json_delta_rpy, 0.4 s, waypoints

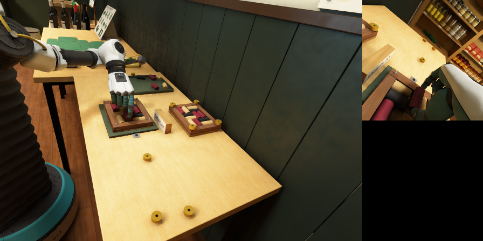R 206 -553 56, -11 -15 -98, -63 -76 18, 28, tips 15 17 124, 14 74 125, 7 45 63, -10 42 56, -22 42 51. Base. Camera -299 -910 430, 81 25 -53, 38 -91 15

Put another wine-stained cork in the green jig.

{"arm": {"position": {"x": 0.5, "y": 1.5, "z": -6.8}, "rotation": {"roll": 0.2, "pitch": 0.5, "yaw": 0.4}, "grip": 0.13, "thumb": {"thumb_x": 1.1, "thumb_y": 20.0, "thumb_z": -4.0}, "index": {"index_x": 2.6, "index_y": -20.0, "index_z": -4.3}, "middle": {"middle_x": 0.0, "middle_y": 0.0, "middle_z": -0.1}, "ring": {"ring_x": -0.2, "ring_y": 0.2, "ring_z": -0.3}, "little": {"little_x": 0.8, "little_y": -0.7, "little_z": 0.7}}, "base": {"forward": 0.0, "left": 0.1, "turn_left": 0.0}}
